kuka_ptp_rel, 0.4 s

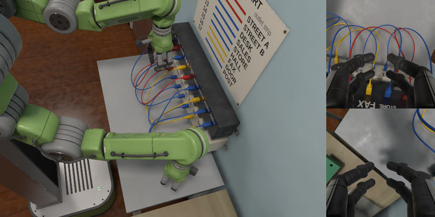R joints 21 -14 44 76 130 135 64, 434 -333 145, 0 1 -100, 72 70 1, 21, tips 18 -18 147, 18 19 146, -18 19 147, -18 -19 147. L joints -19 -15 80 45 55 -141 -8, 486 56 259, 2 0 -100, -14 99 -1, 22, tips 18 19 147, 18 -19 146, -18 -19 146, -18 19 146. Torso joints 803. Base. Camera 257 -530 925, 23 49 -84, 95 -29 10

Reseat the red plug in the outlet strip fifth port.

R: PTP_REL {A1 -0.07, A2 -0.55, A3 1.08, A4 -0.65, A5 0.03, A6 -0.28, A7 0.25}
L: PTP_REL {A1 11.33, A2 -13.54, A3 2.60, A4 10.43, A5 -0.22, A6 0.60, A7 -0.16}
L: GRIP(21.7)
SET_torso({t1 -0.9})
